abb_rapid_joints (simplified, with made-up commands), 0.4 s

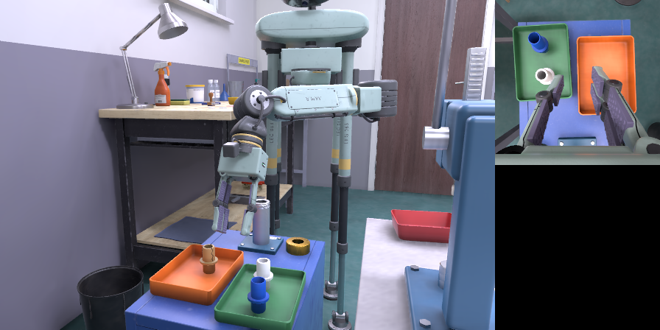R joints -31 92 91 90 108 70 -49, 879 -160 112, 45 -11 -89, -23 -97 0, 40. Torso joints 524. Camera 1540 -42 363, -97 -13 -20, -13 99 -1
MoveAbsJ [-31.3,92.4,91.3,90.1,108.2,69.8,-49.2], v10, fine, tool0;
g_MoveTo 39.7;
Set_torso [524.2];

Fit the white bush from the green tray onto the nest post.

MoveAbsJ [-34.8,90.8,92.4,86.2,109.4,67.5,-47.7], v200, fine, tool0;
